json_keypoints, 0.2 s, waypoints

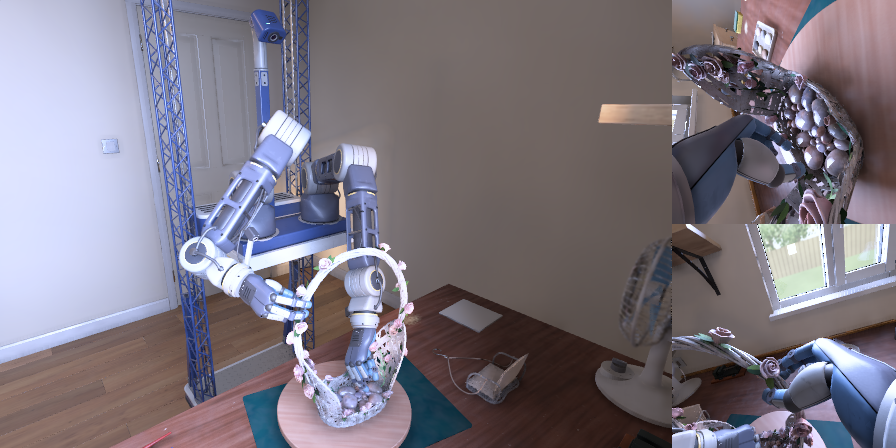R 750 -321 324, 39 82 -42, 90 -43 1, 19, tips 12 20 105, 20 48 106, 5 54 105, -9 35 51. L 786 -173 98, 41 23 -88, -20 97 16, 12, tips 12 -22 105, 13 -57 106, 5 -37 62, -8 -34 56. Camera 1270 -669 678, -74 61 -30, 64 77 0
{"right": {"points": [702.7, -418.9, 375.1, 732.3, -312.5, 324.3, 767.2, -329.2, 324.5], "thumb": [11.6, 19.8, 104.7], "index": [20.5, 47.9, 105.9], "middle": [5.1, 54.3, 104.8], "ring": [-8.5, 34.7, 50.9]}, "left": {"points": [736.7, -200.7, 204.5, 782.4, -157.8, 100.9, 788.8, -188.9, 95.8], "thumb": [12.5, -21.8, 104.5], "index": [13.0, -56.6, 105.6], "middle": [5.3, -36.5, 62.4], "ring": [-8.2, -34.0, 55.6]}}

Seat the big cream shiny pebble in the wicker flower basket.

{"right": {"points": [702.7, -418.9, 375.4, 728.6, -310.8, 324.6, 770.7, -330.8, 324.8], "thumb": [11.6, 14.7, 104.7], "index": [20.4, 52.0, 104.9], "middle": [5.1, 59.3, 104.8], "ring": [-8.5, 34.7, 50.8]}, "left": {"points": [703.6, -204.1, 228.7, 748.9, -160.1, 125.3, 755.7, -192.9, 119.9], "thumb": [12.6, -20.5, 104.5], "index": [12.9, -57.6, 105.6], "middle": [5.2, -36.6, 62.2], "ring": [-8.2, -34.1, 55.6]}}
